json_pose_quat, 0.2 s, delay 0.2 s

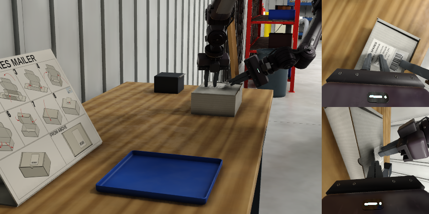R 487 -131 101, 87 17 -47, 46 9 88, 0. L 563 -97 95, 21 -36 -91, -86 -52 1, 22. Base. Camera -23 1467 400, 44 -87 -23, -89 -45 0
{"right": {"position": [0.487, -0.131, 0.101], "rotation": [0.328, 0.546, 0.661, 0.397], "gripper": 0.000}, "left": {"position": [0.563, -0.097, 0.095], "rotation": [0.108, 0.851, -0.479, 0.187], "gripper": 0.022}, "base": [0.000, 0.000, 0.000]}

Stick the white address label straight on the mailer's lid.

{"right": {"position": [0.486, -0.131, 0.102], "rotation": [0.327, 0.546, 0.661, 0.397], "gripper": 0.014}, "left": {"position": [0.563, -0.097, 0.091], "rotation": [0.107, 0.851, -0.479, 0.187]}}
